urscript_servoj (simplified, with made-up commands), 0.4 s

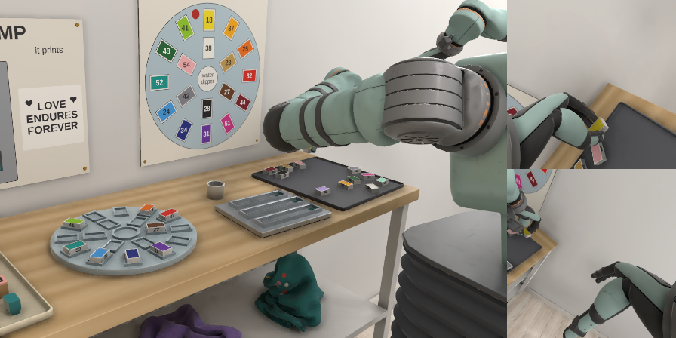R joints 84 91 -51 124 -130 91 -148, 506 -269 1009, 0 0 -100, 100 0 0, 81, tips 13 -10 103, 18 89 104, 3 90 105. L joints 81 20 -54 80 62 -105 101, 625 -22 853, 4 0 -100, -100 -5 -4, 14, tips 13 -26 104, 17 -53 105, 4 -53 105. Torso joints 166. Base. Camera -345 805 1199, 79 -53 -31, -55 -84 5
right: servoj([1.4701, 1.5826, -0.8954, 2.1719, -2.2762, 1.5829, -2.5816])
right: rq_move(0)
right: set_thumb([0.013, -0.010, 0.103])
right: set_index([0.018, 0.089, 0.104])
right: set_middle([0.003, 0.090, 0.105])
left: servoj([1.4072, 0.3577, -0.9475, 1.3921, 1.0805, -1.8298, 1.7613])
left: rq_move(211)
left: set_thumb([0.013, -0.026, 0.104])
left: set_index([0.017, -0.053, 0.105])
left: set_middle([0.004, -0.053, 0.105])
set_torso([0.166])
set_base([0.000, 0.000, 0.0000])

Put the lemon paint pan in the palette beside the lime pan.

left: servoj([1.3617, 0.4649, -0.9131, 1.5425, 1.1755, -2.0345, 1.9783])
left: rq_move(254)
left: set_thumb([0.014, -0.042, 0.099])
left: set_index([0.017, -0.042, 0.101])
left: set_middle([0.004, -0.047, 0.103])
set_base([0.000, 0.000, -0.0001])
